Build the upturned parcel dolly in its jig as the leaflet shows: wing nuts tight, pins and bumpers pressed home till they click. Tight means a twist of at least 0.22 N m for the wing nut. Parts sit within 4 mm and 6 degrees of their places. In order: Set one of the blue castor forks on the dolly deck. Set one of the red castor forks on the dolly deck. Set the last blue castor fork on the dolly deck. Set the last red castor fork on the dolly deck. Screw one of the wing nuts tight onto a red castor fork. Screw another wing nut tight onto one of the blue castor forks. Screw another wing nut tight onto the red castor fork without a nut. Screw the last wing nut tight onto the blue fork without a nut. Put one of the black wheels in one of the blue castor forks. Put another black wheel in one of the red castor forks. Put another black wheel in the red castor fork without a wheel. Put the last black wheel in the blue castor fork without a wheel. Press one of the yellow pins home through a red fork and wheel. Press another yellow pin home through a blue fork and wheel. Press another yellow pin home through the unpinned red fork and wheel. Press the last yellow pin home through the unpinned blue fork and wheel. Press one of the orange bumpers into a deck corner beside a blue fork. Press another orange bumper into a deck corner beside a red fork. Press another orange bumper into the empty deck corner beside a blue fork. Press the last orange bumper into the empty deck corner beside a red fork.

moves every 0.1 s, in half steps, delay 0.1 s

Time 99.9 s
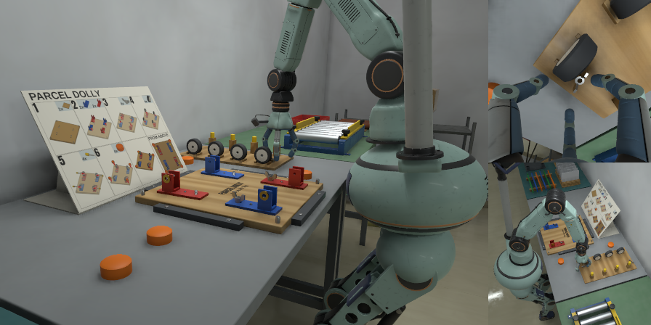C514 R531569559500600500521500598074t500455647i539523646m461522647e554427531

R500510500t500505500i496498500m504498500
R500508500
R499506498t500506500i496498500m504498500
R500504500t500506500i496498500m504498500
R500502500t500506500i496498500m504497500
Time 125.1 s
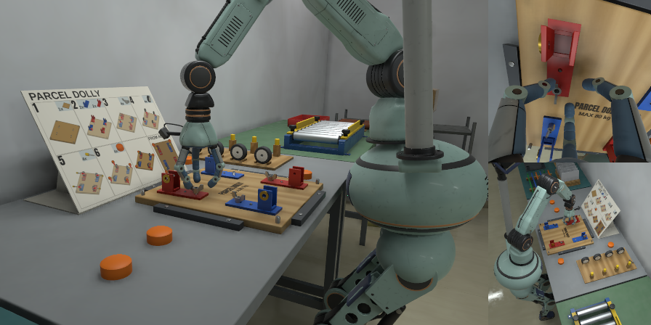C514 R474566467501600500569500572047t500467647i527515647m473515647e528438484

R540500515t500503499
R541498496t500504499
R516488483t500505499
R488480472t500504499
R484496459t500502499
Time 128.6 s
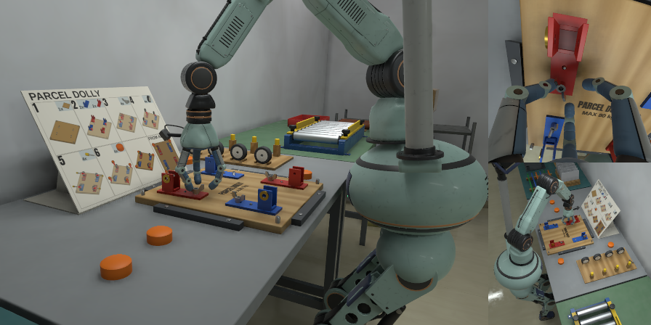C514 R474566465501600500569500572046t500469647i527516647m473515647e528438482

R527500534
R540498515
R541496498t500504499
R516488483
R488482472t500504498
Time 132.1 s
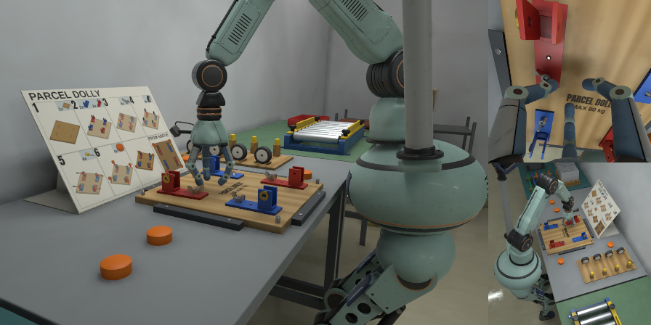C514 R479564468500600500570500572045t500471646i527516647m473515647e532434484

R482516476t500499501
R471506507
R473502529t500499501
R487502539
R508500539
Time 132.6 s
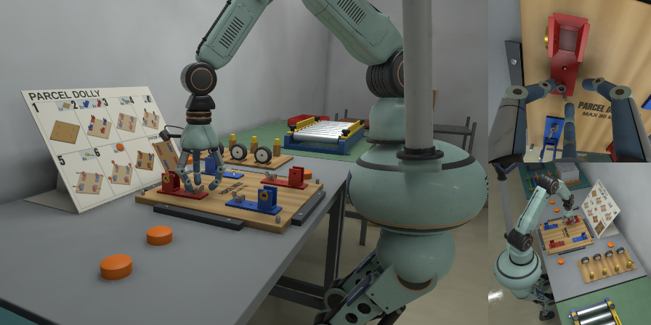C514 R474567465501600500569500572046t500469647i527516647m473515647e528438482

R527498534
R540500515t500503499
R541496496502498499500t500503499i495497500m505498500
R522486483502484499500i491495500
R499476475500464500500i496498500m505497500
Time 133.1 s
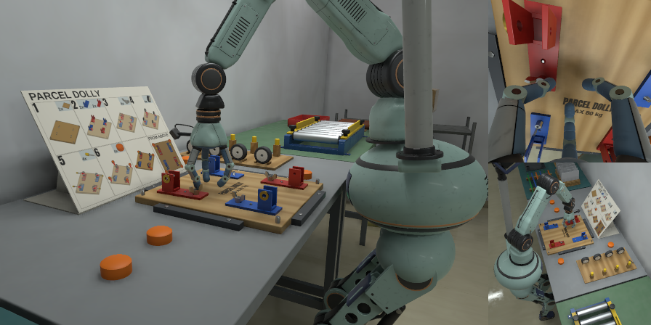C514 R480566471500600500569500572046t500467647i526515647m474515647e531435485

R484480467500432500500t500499500i496497500m505497500
R478490463500404500500t500500501i498499499m502499499
R477496463499394498500t500505499i494496498m505497498
R480498466499392498500t500504500i498499500m502499500
R488498481498394501500t500505500
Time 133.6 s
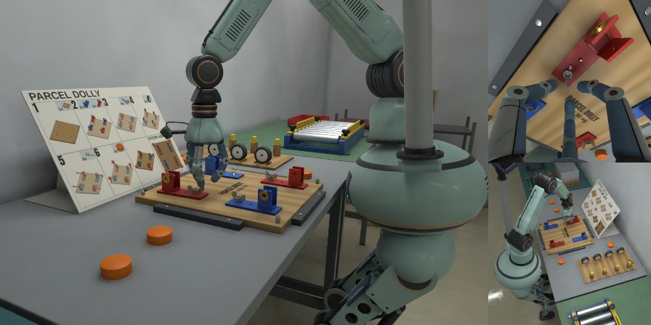C514 R477563462500600501508499600033t500471646i519511646m481511646e531435481

R496500493498392501500
R500500500498390501500t500504500
R500500500500392500500t500501499i497499499m503498499
R500500500500392500500t500504498i493496497m507496497
R500500500500390500500t500501500i498499499m502499499
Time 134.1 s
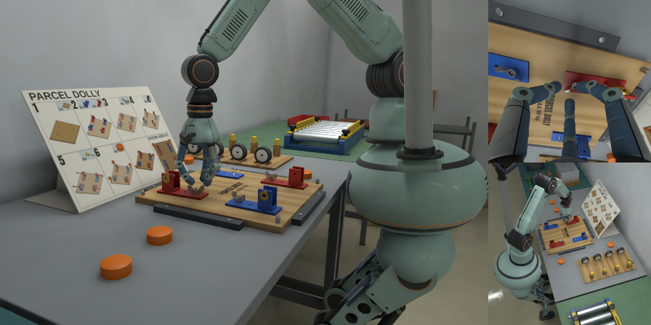C514 R475562460500600500420500560027t500477646i518510646m482511646e531436480

R500500500500392500500t500504499i496498498m504498498
R500500500500390500500t500506498i494497497m506496497
R500500500500392500500t500500501i504502502m496502502
R500500500500394500500
R500500500500392500500i507504503
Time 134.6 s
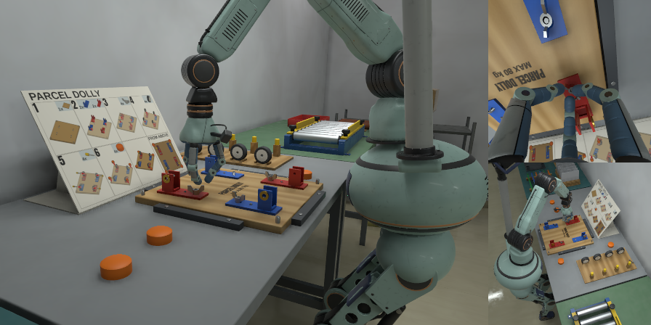C514 R475562460500600500407500463014t500482644i511507643m489507644e531436480

R500500500500390500500
R500500500500392500500
R500500500502392499500
R500500500502392499500
R500500500500400500500
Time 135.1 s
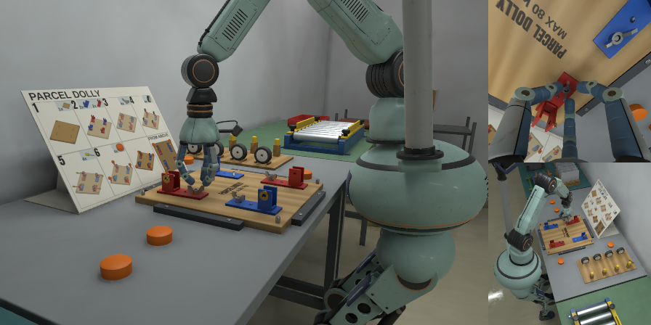C514 R475562460500600500484500401026t500479646i518511646m482510647e531436480

R500500500500438500500
R500500500500476500500
hold
hold
hold
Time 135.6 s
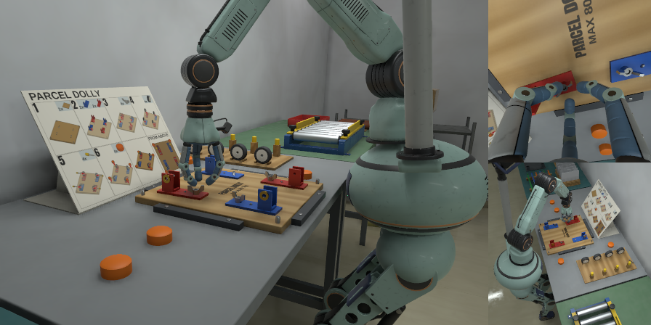C514 R475562460500600500532500405026t500479646i518511647m482510647e531436480

R498510501500532500500
R498520499500562500500
R495524497500572500500
R494518495498572501500
R496510495498568501500
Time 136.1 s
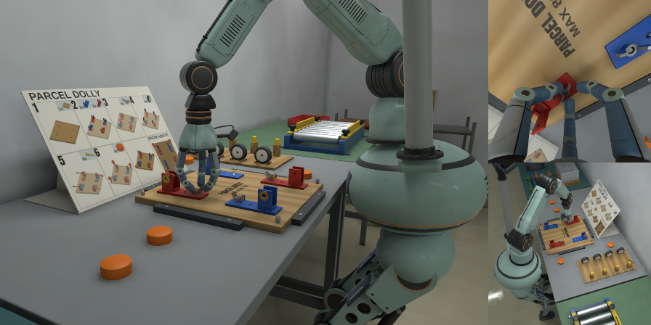C514 R475566459500600500489500401026t500479646i518511647m482510647e529438480

R496502495500566500500
R494500495500566500500
R493500498500566500500
R494500500500566500500
R496500499500566500500m498498500
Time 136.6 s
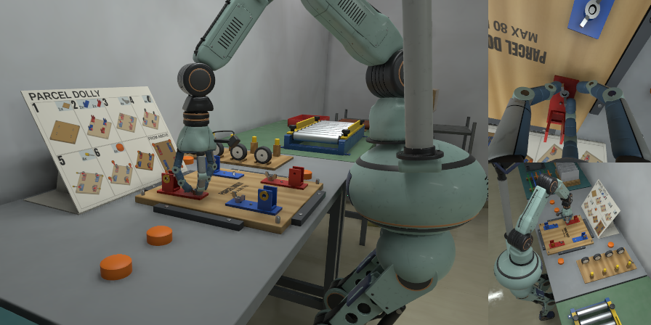C514 R473567458500600500432500426026t500478647i518511647m484512647e528439479

R496500499500566500500m496498500
R494500500500568500500m496497500
R494500502500566500500m495496500
R494500502500566500500t500503499
R494502502500568500500t500504499
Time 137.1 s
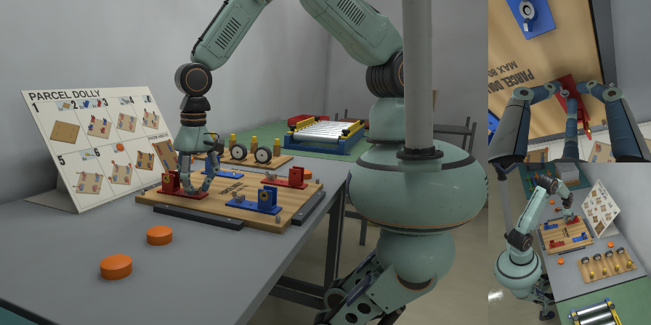C514 R472567459500600500402500479027t500476647i518511647m486514646e527440479

R496500501500566500500t500505499m493496501
R496500501500550500500m492495502
R496500499500532500500t500507498m490494502
R501500498500492500500m489493502
Rt500508497m487493502
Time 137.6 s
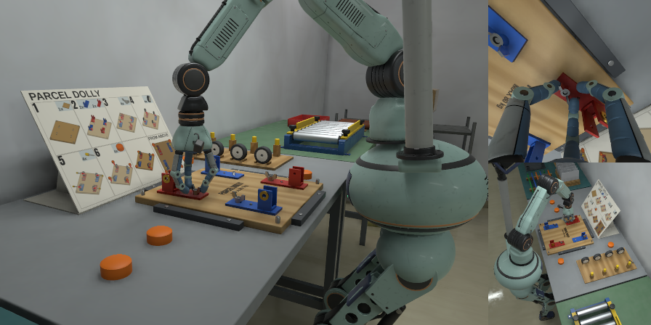C514 R471567459501600500402501521028t500475648i518511647m488516645e526441479

Rt500508497m487492502
Rt500508497m488492502
Rm487491502
R500500500500496500500t500508497m487490502
R502500499500476500500t500509497m487490502
R502500499500458500500m486489501
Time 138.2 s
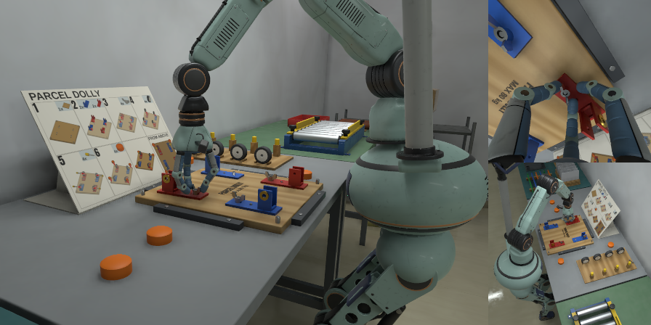C514 R471567459501600500401501511028t500477647i518511647m485515646e527441479

R504500499500454500500m486488501
R504494501500462500500
R501482504t500507497
R501468510500500500500t500502497i503502500m488493499
R499452525500518500500t500500498m490494499
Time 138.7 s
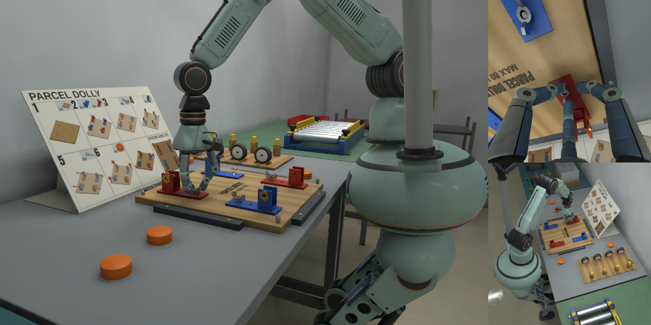C514 R472566458501600501403501478028t500481646i518511647m477510648e528440479

R499448544501534502500t500495500m495498499
R496458570502550501500t500494502m506504499
R493472596502564501500t500495502m508505499
R491486615502574501500m508506500
R490494626503578503500t500498501m505505500
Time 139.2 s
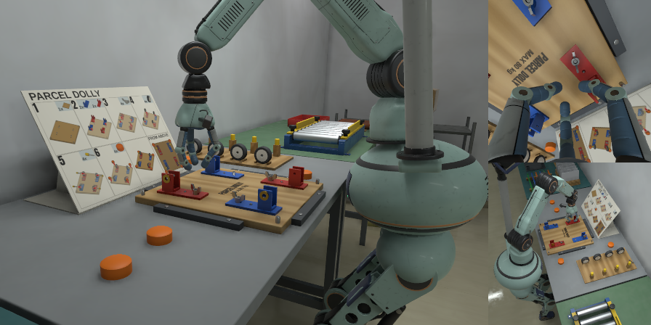C514 R471555473499600501401499514034t500477646i521513647m473508646e533433487

R490498628503578503500m503503500
R492498626503576503500m502501500
R490498626504576505500
R490498626502576506500
R490500628502578506500
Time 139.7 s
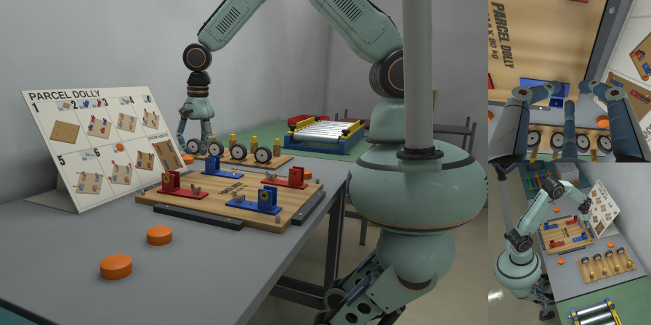C514 R468553508498600504436496576033t500476647i521513647m478512647e534433502

R490500628502578506500
R490498626502578506500
R490498626502578506500
R490498628502578508500
R490498628502576508500
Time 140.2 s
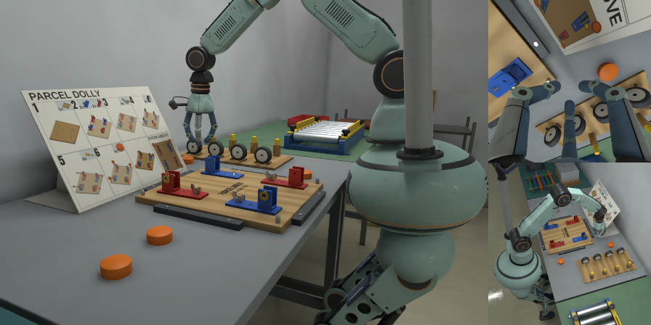C514 R465553543497600506505494600033t500476647i521513647m479512647e533438517

R490498628500578508500
R490500626500578508500
R489500624500576508500
R490498626501576510500
R490498626501576510500
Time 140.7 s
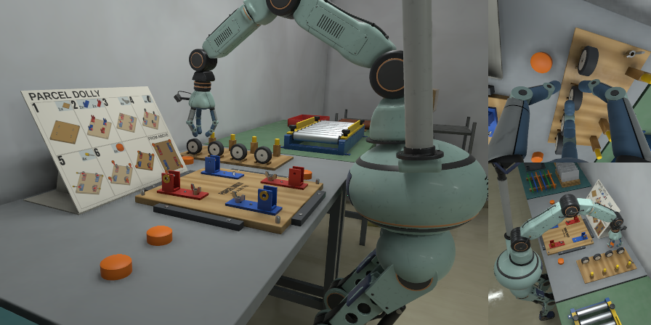C514 R462553578495600508571497570033t500476647i521513647m479512647e531450533

R491498624499576511500
R491500611498568509500
R491500590500554508500
R494500564502538506500
R497498538501522504500
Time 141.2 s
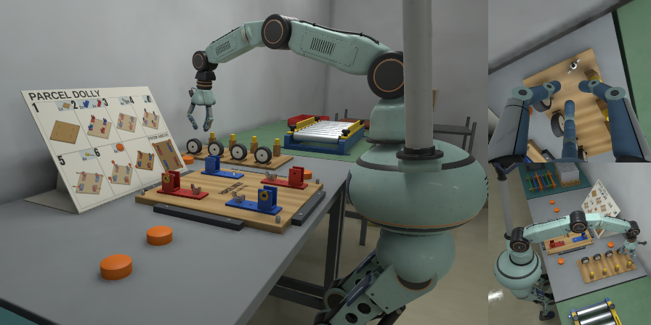C514 R460552609493599511599505513033t500476647i521513647m479512647e529472548

R496500516501510502500
hold
hold
hold
hold
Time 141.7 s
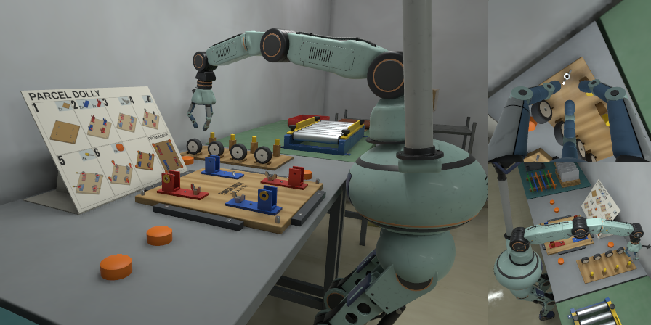C514 R459552614493599512600507503033t500476647i521513647m479512647e529479551

R496498501502500499500
R492498500502498501500
R490498501502498501500
R490498501502498501500
R494500500502498499500
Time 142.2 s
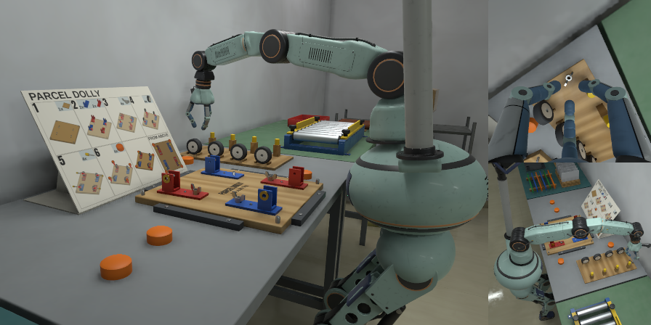C514 R457552614492599513600507504033t500476647i521513647m479512647e529480550

hold
hold
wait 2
R498504501
R498510501
R500520500
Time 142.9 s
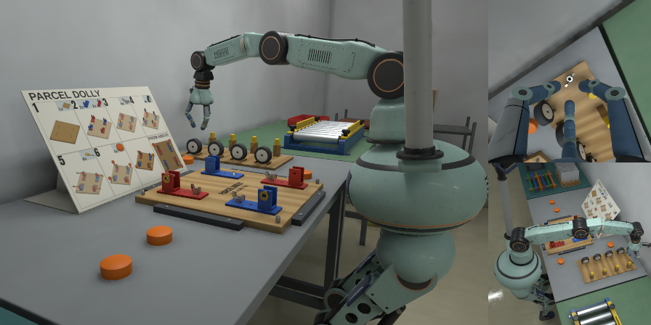C514 R457552614492599514600507505033t500476647i521513647m479512647e528481550

R500528500
R501534502
R500534500
R500534500
R500534500
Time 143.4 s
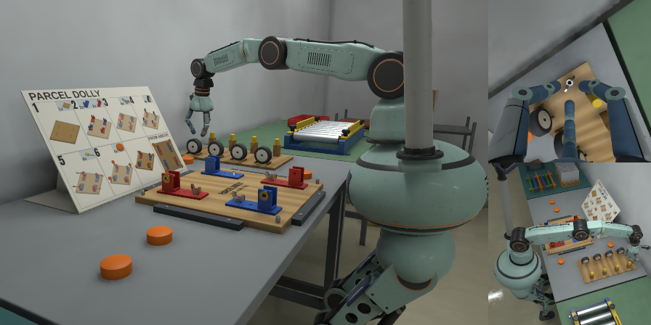C514 R457559614493599514600507504033t500476647i521513647m479512647e528485551

R500534500
R500534500t500505500i496497500m504498500
R500532500
R500528500t500505500i496497500m504498500
R500520500t500505500i496497500m504497500
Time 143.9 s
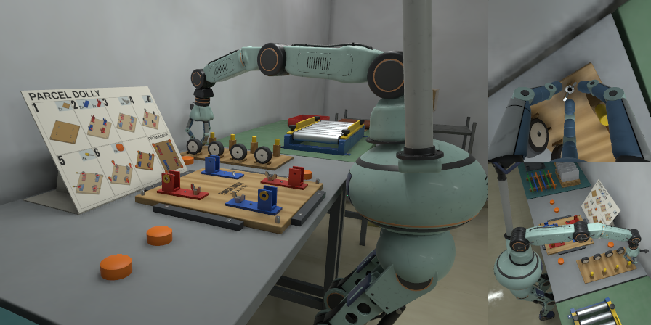C514 R457569614493599514600507505027t500479647i519511647m481511647e527490551

R500512500t500505500i496498500m504497500
Rt500505500i495498500m505497500
Rt500505500i495498500m505498500
Rt500500499i495497500m501500500
Rt500499499i495496499
